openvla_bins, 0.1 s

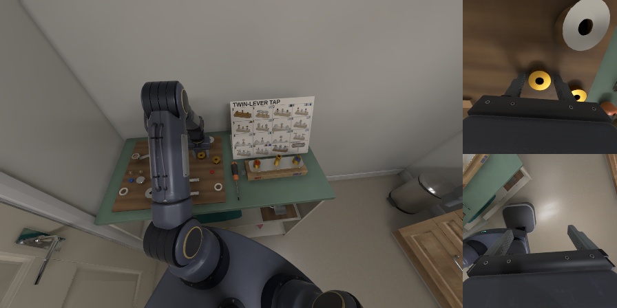R 470 106 294, 0 62 78, 90 34 -26, 110. L -162 7 888, -1 62 78, 100 -3 3, 58. Base. Head 25 52. Camera 1584, 0 -62 -78

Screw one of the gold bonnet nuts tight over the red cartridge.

128 128 128 128 128 128 255 128 128 128 128 128 129 42 128 128 128 128 128
